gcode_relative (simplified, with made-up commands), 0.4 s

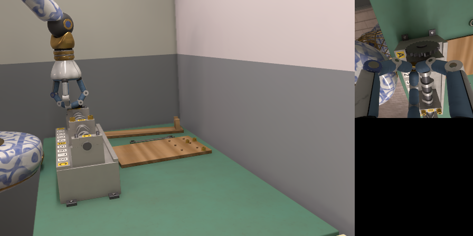R 318 131 149, 0 0 -100, 77 -64 0, 8, tips 0 -12 132, 10 6 132, -10 6 132. Base. Camera 306 -1027 353, 29 93 -22, 95 -30 -4

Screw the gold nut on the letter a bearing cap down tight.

G91 G1 X-0.2 Y0.0 Z-0.3 A0.0 B0.0 C-9.7 S0.0
M100 (thumb) 0.0 0.4 -1.1
M100 (index) -0.3 -1.4 -0.7
M100 (middle) 0.5 -1.6 -0.6
